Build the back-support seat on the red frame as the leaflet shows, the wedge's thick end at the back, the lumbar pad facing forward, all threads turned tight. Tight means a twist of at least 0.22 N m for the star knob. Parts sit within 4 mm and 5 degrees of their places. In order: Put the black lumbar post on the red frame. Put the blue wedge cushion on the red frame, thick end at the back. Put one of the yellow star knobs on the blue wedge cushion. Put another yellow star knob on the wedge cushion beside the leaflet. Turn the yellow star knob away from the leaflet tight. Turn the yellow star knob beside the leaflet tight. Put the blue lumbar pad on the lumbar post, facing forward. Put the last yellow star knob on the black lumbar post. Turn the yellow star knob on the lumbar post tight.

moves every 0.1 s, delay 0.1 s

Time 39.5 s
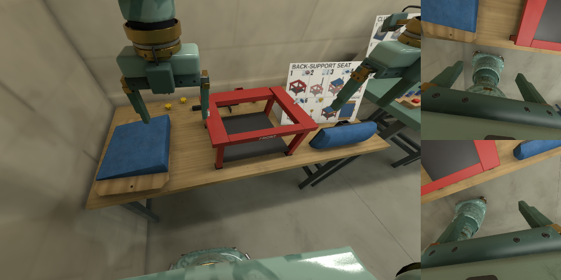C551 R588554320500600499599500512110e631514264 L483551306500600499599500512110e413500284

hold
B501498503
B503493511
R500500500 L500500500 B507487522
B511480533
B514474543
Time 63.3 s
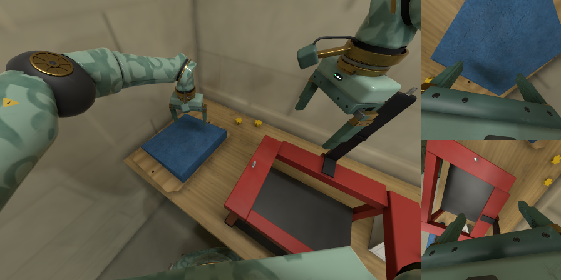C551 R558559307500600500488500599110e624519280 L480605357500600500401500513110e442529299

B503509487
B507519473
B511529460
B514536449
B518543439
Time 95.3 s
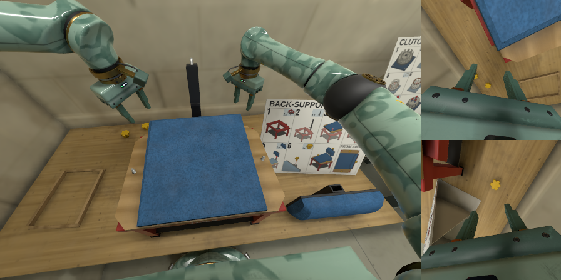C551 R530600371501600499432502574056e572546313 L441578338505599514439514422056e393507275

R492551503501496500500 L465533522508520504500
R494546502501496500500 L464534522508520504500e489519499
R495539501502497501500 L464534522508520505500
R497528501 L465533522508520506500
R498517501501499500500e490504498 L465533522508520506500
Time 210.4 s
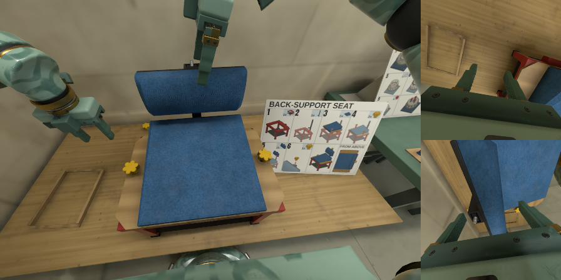C551 R498537330478598495514498401110e576505306 L419584320496599510598502517056e378515261

R549491485501500494500 L497527545507498502500
R551491484500500494500 L497527545507497502500
R551491485500500494500 L497527544507497502500
R551494485501500494500 L497527544508498502500
R550497485501501494500 L496527544508498502500
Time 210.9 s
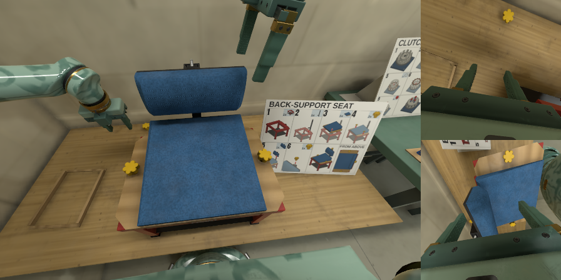C551 R524532323488599498514500401110e597501296 L417599345492598520597503522056e387524276

R551501484500501494500 L496528544509497502500
R550507485500500495500 L497529544511496502500
R549513486500500496500 L496530544513495503500
R546516487500500496500 L496529541514495503500
R541517488500500496500 L497527536514495503500
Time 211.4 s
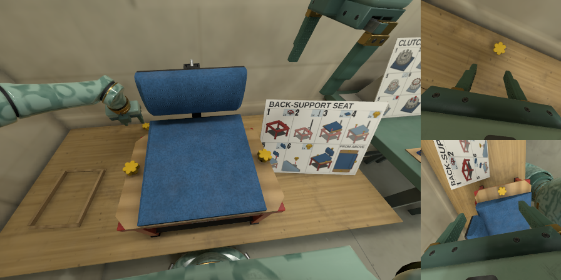C551 R551536316496600500513500401110e616506282 L415616369486592537595503530056e400540287

R532516490500500497500 L497522529514496503500
R522512492500500498500 L498516520511497502500
R514507495 L499510512508498501500
R506503498
R502501499500500499500 L500500501
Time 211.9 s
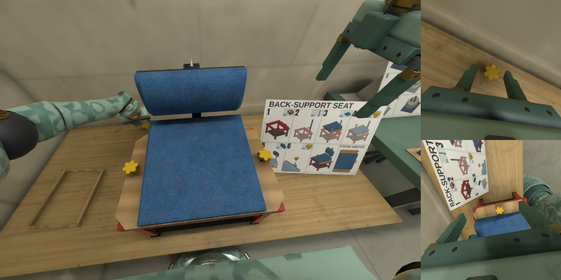C551 R565542312499600500513500401110e624511276 L414626381480583552593500536056e406548290

R500500499
hold
hold
L500503501500501500500
L501507502500502500500
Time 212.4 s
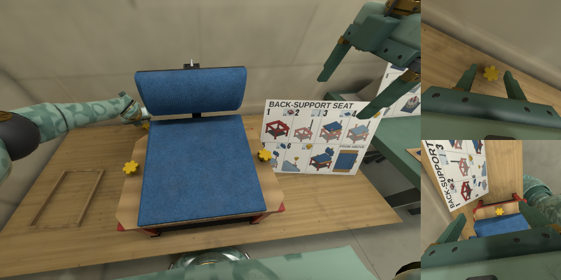C551 R565542312500600500513500401110e624511276 L414626381480583552593500536056e406548290

L502512502500502500500
L502515502500502500500
L502517501500502500500
L501516501500502500500
L500513500
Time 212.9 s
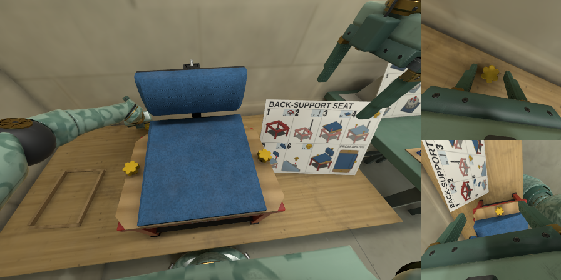C551 R565542312500600500513500401110e624511276 L415633383482583553594500533056e410554290

L500507500
L500502500
hold
hold
L500500500500500500460
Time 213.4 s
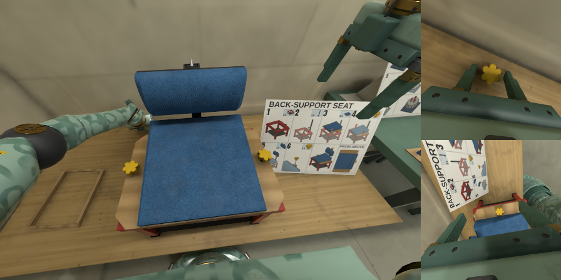C551 R565542312500600500513500401110e624511276 L415637383482583553595500532056e412557291

L500499500500500500460
L501499499500500500460
L500499499500500500490
L500499500501500500490
L500499500501500500490
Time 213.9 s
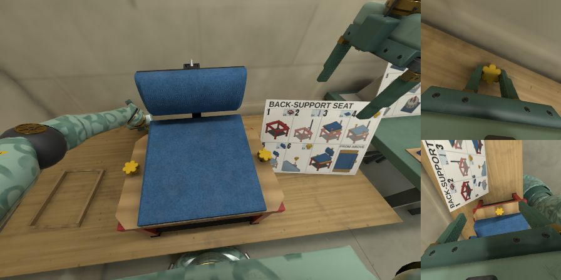C551 R565542312500600500513500401110e624511276 L415637383482583553595500532035e412557291

L500500499500500500500
hold
hold
L500499500
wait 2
L500495499500499499500
L500491499500498498500
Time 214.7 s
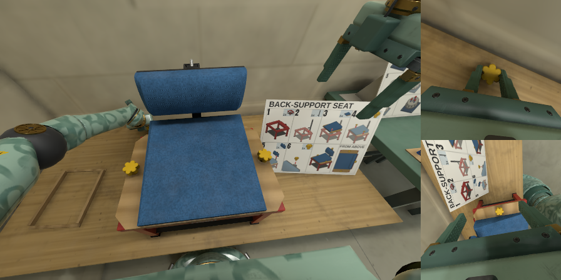C551 R565542312500600500513500401110e624511276 L415636383482583553595499532035e412557290

L500485499500494494500
L500481499500489490500
L501478499500483486500
L501476499501478482500
L503477497500475479500
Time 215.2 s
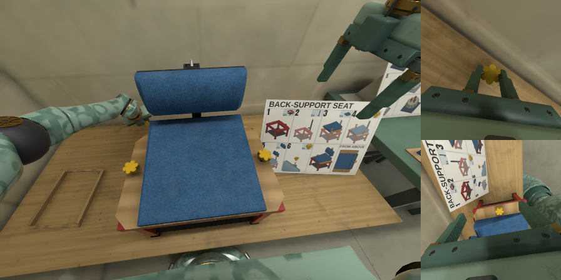C551 R565542312500600500513500401110e624511276 L415626383488586550581480555035e407551290

L504477496499473479500
L507476494498472479500
L508473492498472479500
L510470489497472480500
L512468487496471480500
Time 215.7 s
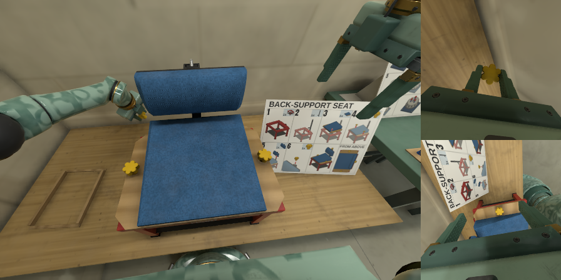C551 R565542312500600500513500401110e624511276 L419612379498590543528459587035e401544287

L514467486495472481500
L516465485495472481500
L517463483495471481500e488480492
L518461482495471481500
L519460482494472481500
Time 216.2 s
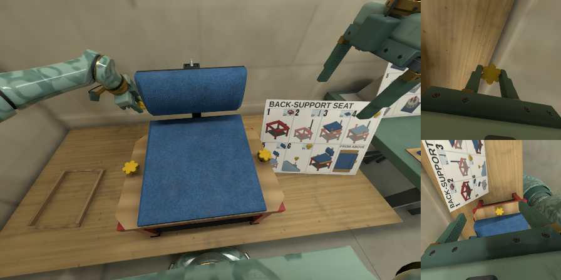C551 R565542312500600500513500401110e624511276 L428592370510592537464468588035e394534283

L519460481492472482500
L519460481491471483500
L519459480490471483500
L520459480490471484500
L520460481489471484500
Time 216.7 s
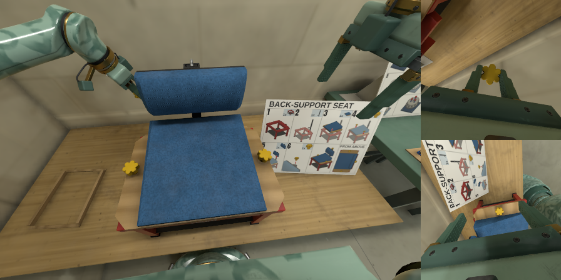C551 R565542312500600500513500401110e624511276 L439570360521593531417501556035e391525280

L520459481488471485500
L519459480487471486500
L520460481486471486500
L520461481485472487500
L521462482484472488500
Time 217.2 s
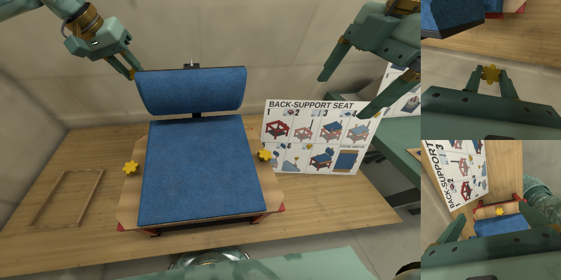C551 R565542312500600500513500401110e624511276 L450548349532592522405533500035e393517279

L522464483483471489500
L523466484483471489500
L524468486484472489500
L525472488483472489500
L526476490482471490500
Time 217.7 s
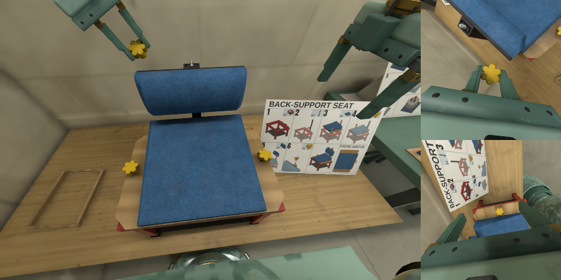C551 R565542312500600500513500401110e624511276 L461531342540590513427541446035e398511281

L529481493482472490500
L531486495482473490500
L533491498481472491500
L534495500480473492500
L532497501482476493500
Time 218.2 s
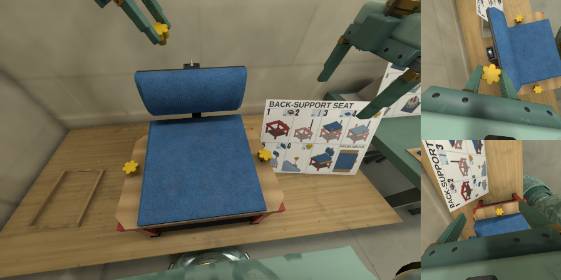C551 R565542312500600500513500401110e624511276 L480523339552586505479518404035e410509287

L527498501485480494500
L519499501489486496500
L512499501492491498500
L506499500
L502499499499499499500
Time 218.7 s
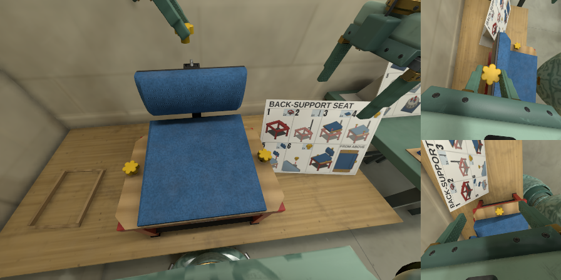C551 R565542312500600500513500401110e624511276 L489522340556583501503500400035e416509290

hold
hold
L500502499
L501506499
L502510500
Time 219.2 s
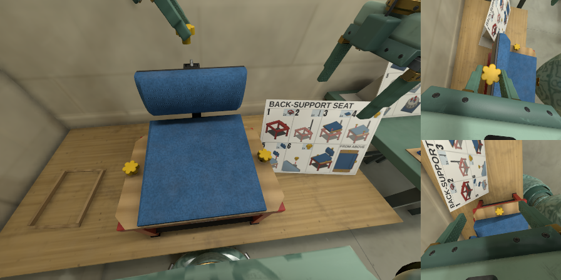C551 R565542312500600500513500401110e624511276 L489524340556583501503499400035e415511290

L503512500
L503513499
L502513499
L500512500
L500509499
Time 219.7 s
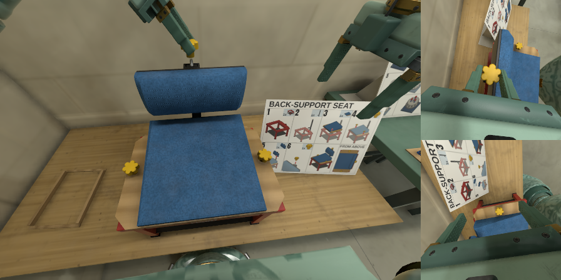C551 R565542312500600500513500401110e624511276 L491530340556583501503499400035e414514291

L500505499
L500503499
hold
hold
hold
L500501499
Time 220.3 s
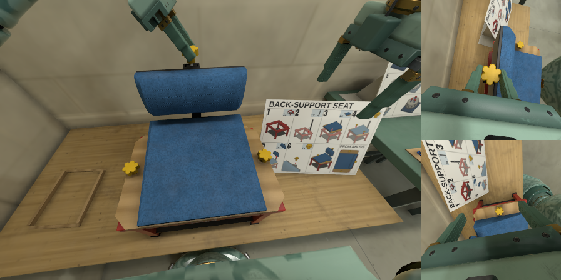C551 R565542312500600500513500401110e624511276 L491533340556583501503499400035e413516291

L500502499500500500513
L499502500
hold
hold
L500499499499499502500
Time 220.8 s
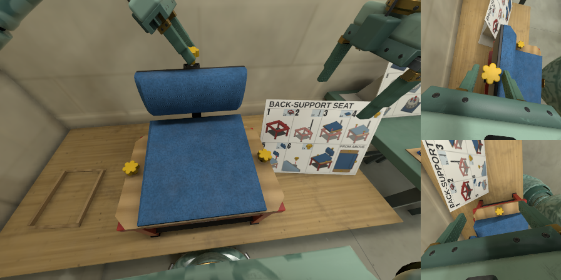C551 R565542312500600500513500401110e624511276 L491534340556583501503499400048e413517291

L500500499498497508500
L500501499497494517500
L499501499495489528500
L498500499495486534500
L498498499497487530500
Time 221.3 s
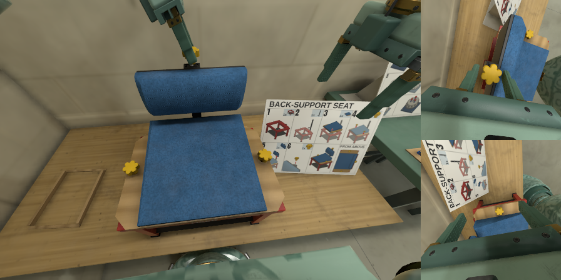C551 R565542312500600500513500401110e624511276 L490534340521598500520496402048e430502291

L498497499499490522460
L498498500500495512460
L499499500500499504460
L499499500500500501490
L499499499501500501490
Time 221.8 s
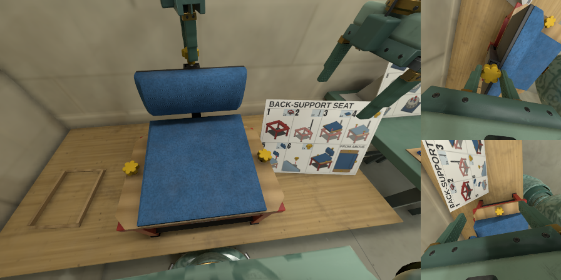C551 R565542312500600500513500401110e624511276 L490534340501600499529499404037e442497289

L500499499501500501490
hold
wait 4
L499501500
L499502500501503501500
L500502499501522501500
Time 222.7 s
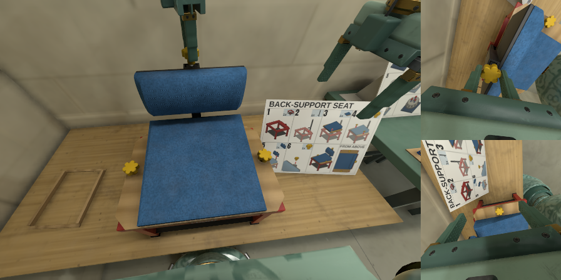C551 R565542312500600500513500401110e624511276 L489534340501600499529499404037e441497289

L500502500501542501500
L500502500500550501500
L500502500501551501500
L500502500501552501500
L500502500501552501500
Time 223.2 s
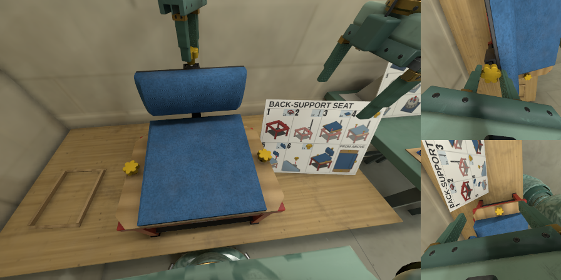C551 R565542312500600500513500401110e624511276 L489534340500600499460499408037e442496288

L501502500500552500500
L501502500500552500500
L500502500500552500500
L500502500500552500500
L500502500500552500500
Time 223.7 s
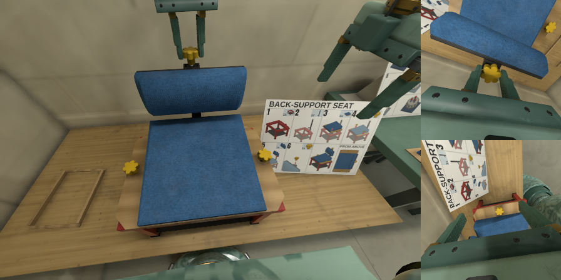C551 R565542312500600500513500401110e624511276 L489534340500600500400500492037e442495288

L501502500500552500500
L501502500500552500500
L501502500500552500500
L500502500500553500500
L500502500500552500500
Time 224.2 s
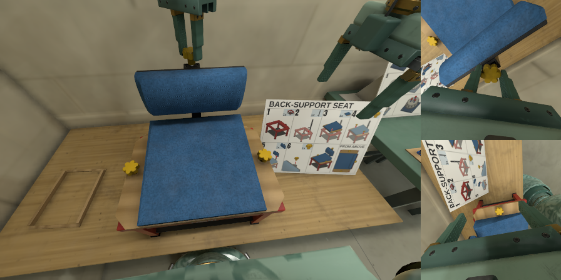C551 R565542312500600500513500401110e624511276 L489534340500600500431500572037e442494287

L500502500500552500500
L501502500500552501500
L501502500500551501500
L501502499500552501500
L500502499500552500500
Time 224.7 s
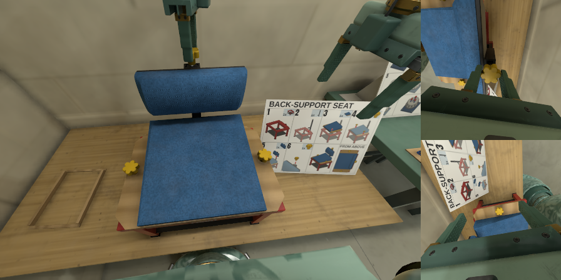C551 R565542312500600500513500401110e624511276 L489534340500600499531501595037e443494287

L500502499500552500500
L501502499500552500500
L501502499500549501500
L501502499500531501500
hold
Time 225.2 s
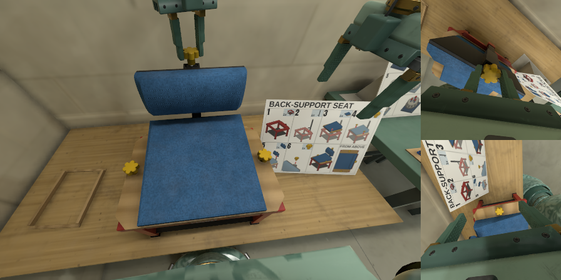C551 R565542312500600500513500401110e624511276 L489534341500600500594500533037e443494287

L501502499500502500500
hold
L500500499500500500500
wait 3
L500500500500500500510
hold
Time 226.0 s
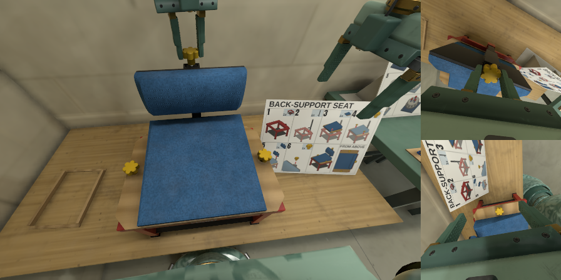C551 R565542312500600500513500401110e624511276 L489534341500600500596500529037e443493287

L500499499500499500500
L500500499500483500500
L500501499500461500500
L500501499501450500500
L500500499501448500500
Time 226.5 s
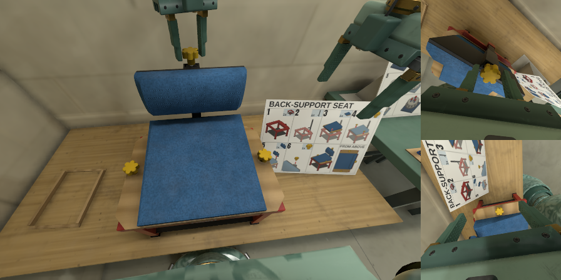C551 R565542312500600500513500401110e624511276 L489535341500600500577500564047e443494287

L500499499500447499500
L500499499500447499500
L500500499500448500500
L500500499500447500500
L500499500501447500500
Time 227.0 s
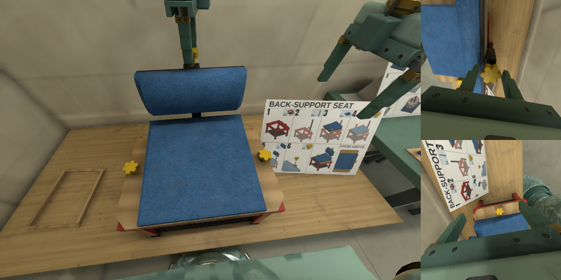C551 R565542312500600500513500401110e624511276 L489535340500600499498501600047e443494287

L500499500501448500500
L500499499500448500500
L500500499500448499500
L500500500501448500500
L500500500501447500500
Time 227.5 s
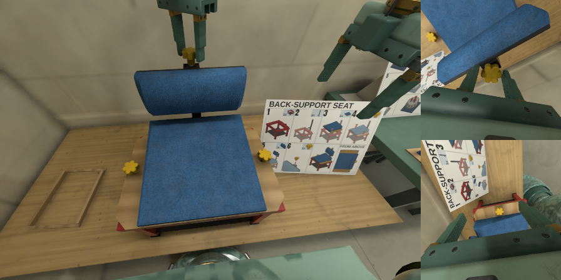C551 R565542312500600500513500401110e624511276 L490535340500600500410500543047e442494287

L500499499500447500500
L500499499500448499500
L500499499500448500500
L499500499500448500500
L500500499501447500500
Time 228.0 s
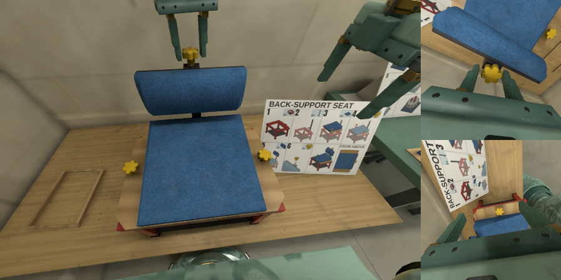C551 R565542312500600500513500401110e624511276 L490534340500600500416500446047e442495287

L500499499500448500500
L500499500500448499500
L500499500500447500500
L499499499500447500500
L500499499501448500500
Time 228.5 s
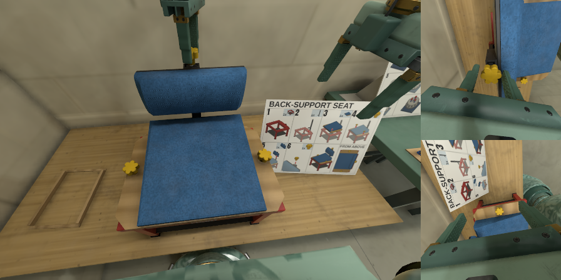C551 R565542312500600500513500401110e624511276 L490534340500600500501500400047e442495287

L500500499500448500500
L500500499500449499500
L500500500500465499500
L499499500500487500500
hold
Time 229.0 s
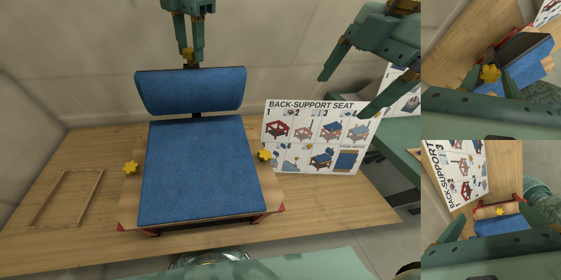C551 R565542312500600500513500401110e624511276 L490534341500600500573500431047e442496288

L500500499500500500460
L500500499500500500460
L500499499500500500461
hold
L500499499500502500500
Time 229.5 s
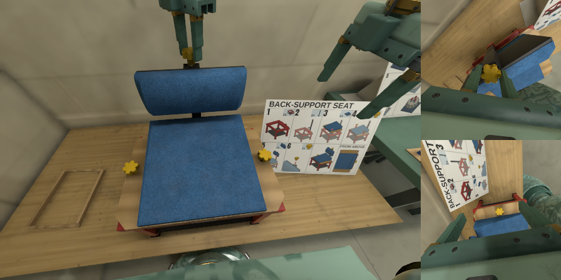C551 R565542312500600500513500401110e624511276 L489534340500600500573500432037e442496288

L500499499500519500500
L500500499500540500500
L500500499500550500500
L500500499500552500500
L500500499500553501500
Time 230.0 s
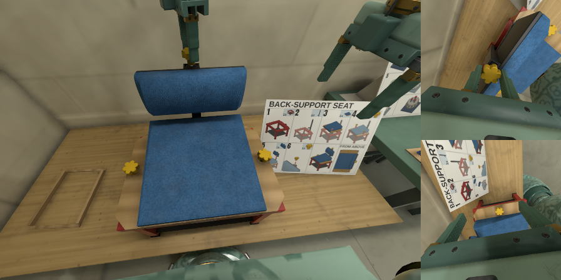C551 R565542312500600500513500401110e624511276 L490534340500600500522500402037e442495288

L500499499500553501500
L500499500500553501500
L500500500500553501500
L499500499500553501500
L499499499500553500500
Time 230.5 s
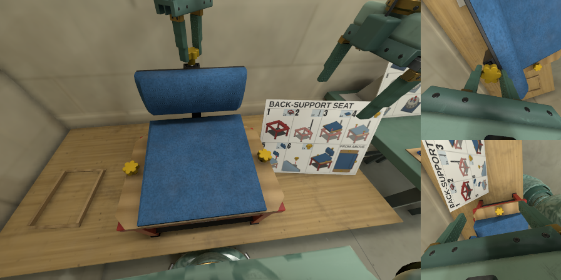C551 R565542312500600500513500401110e624511276 L490535340500600500429500430037e442494287

L500500500500553500500
L500500500500553501500
L500499499500552501500
L500500499500553501500
L499500500500553501500
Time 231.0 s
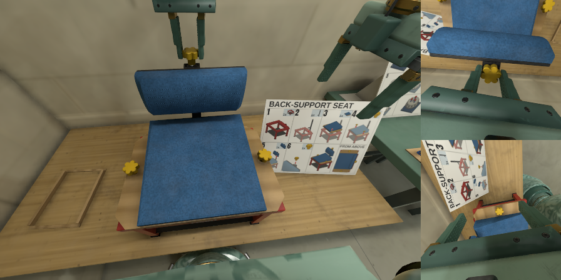C551 R565542312500600500513500401110e624511276 L490535340500600499403500523037e442494287

L499500500500553500500
L500500500500553501500
L500500500501552501500
L500500500501553501500
L500500500501553500500
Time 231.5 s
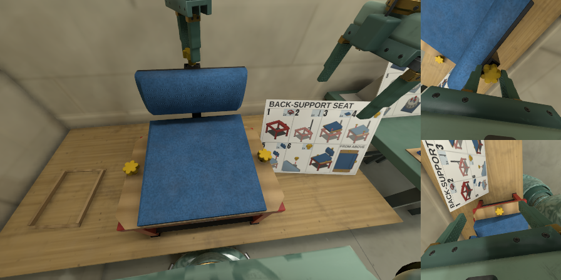C551 R565542312500600500513500401110e624511276 L489535340500600499468501595037e443494287

L500500500501553500500
L500500499501554501500
L500500499501553501500
L500500500501552500500
L500500500500552500500
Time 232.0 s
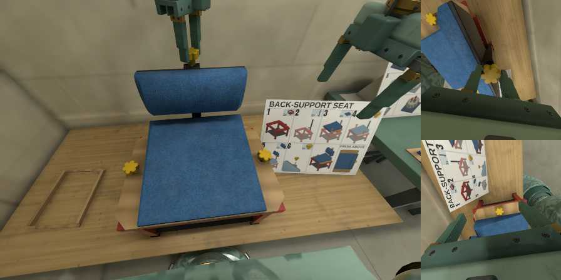C551 R565542312500600500513500401110e624511276 L489535340500600499564501577037e443493286

L501500499500551500500
L501499499501535500500
L500499499500514500500
L500500499500503500500
hold
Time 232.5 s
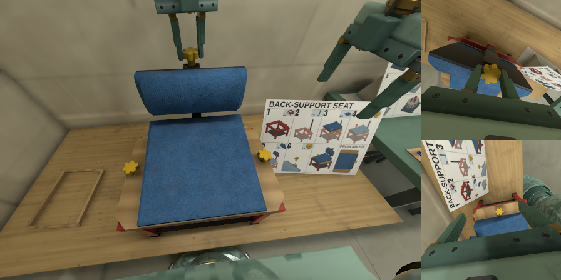C551 R565542312500600500513500401110e624511276 L489535340500600500596500526037e443493286

L500499499500500500510
hold
L500500499500498500500
L500500499501482500500
L500499500501461500500
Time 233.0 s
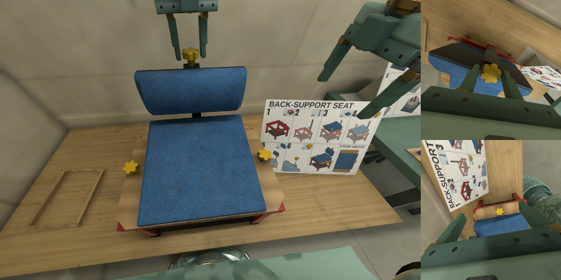C551 R565542312500600500513500401110e624511276 L489535340500600500595500531047e443493286

L500499500500450499500
L500500499500448499500
L500500499500447500500
L500499500500447500500
L500499500501447500500
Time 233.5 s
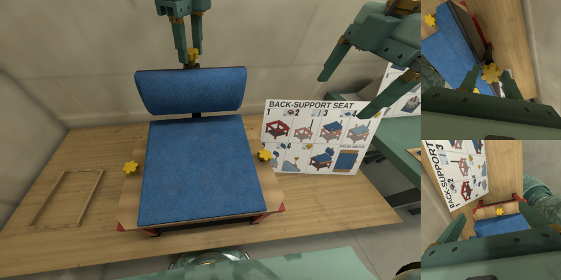C551 R565542312500600500513500401110e624511276 L490535340500600499530501595047e443493286

L499499499501448500500
L499499499500448500500
L500500499500448499500
L500500499501447500500
L500499500501447500500e498503502
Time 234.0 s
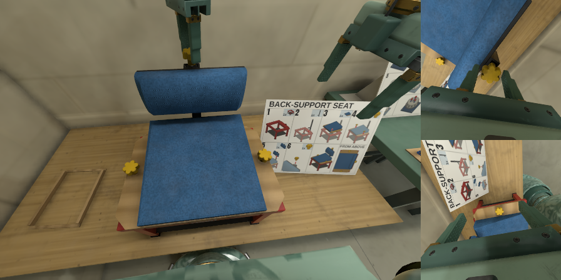C551 R565542312500600500513500401110e624511276 L490535340500600500436500577047e443493286

L500499500500448500500
L500500499500447499500
L500500499500447500500
L500499499500448500500
L500499499501447500500
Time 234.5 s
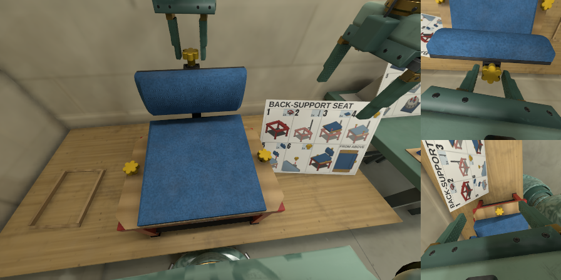C551 R565542312500600500513500401110e624511276 L490535341500600499401500486047e442495287

L500500499501448500500
L499500500500448499500
L499500500500448499500
L500499499500447500500
L500499499500448500500
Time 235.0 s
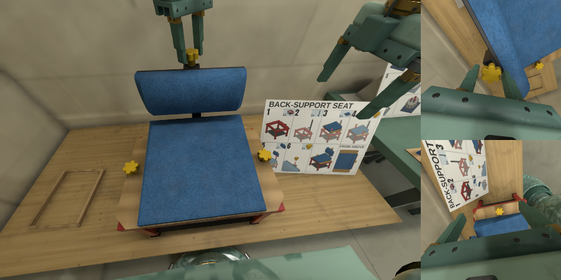C551 R565542312500600500513500401110e624511276 L489535341500600500459500409047e442495288

L500499499500448500500
L500500499500448500500
L500500500500448500500
L500500500500449499500
L500500499501465499500
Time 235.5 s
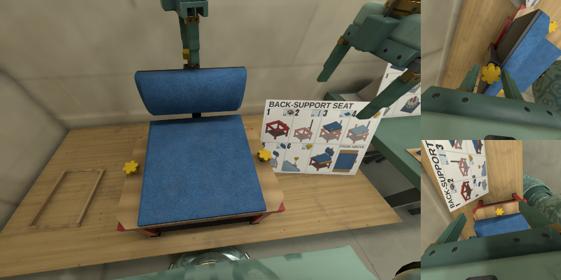C551 R565542312500600500513500401110e624511276 L490535341500600500546500411047e442496288

L500500499500486500500
L500499499
L500499499500501500460
L500499499500501500460
L500499499500500500490
